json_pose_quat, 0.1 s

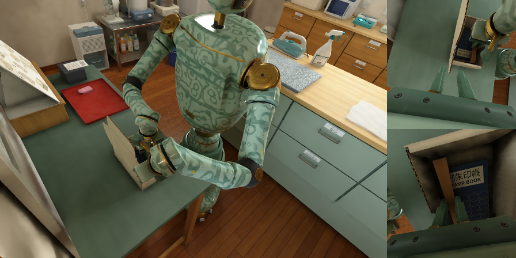R 399 28 41, -1 0 -100, 100 -1 -1, 16. L 506 176 198, -2 -49 -87, -100 3 1, 26. Base. Camera 712 505 785, -54 -45 -71, -73 68 12
{"right": {"position": [0.399, 0.028, 0.041], "rotation": [0.000, -0.711, -0.704, 0.004], "gripper": 0.016}, "left": {"position": [0.506, 0.176, 0.198], "rotation": [0.183, 0.676, -0.692, 0.173], "gripper": 0.026}, "base": [0.000, 0.000, 0.000]}

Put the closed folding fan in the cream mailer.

{"right": {"position": [0.400, 0.028, 0.032], "rotation": [0.000, -0.711, -0.703, 0.002], "gripper": 0.011}, "left": {"position": [0.505, 0.176, 0.198]}}
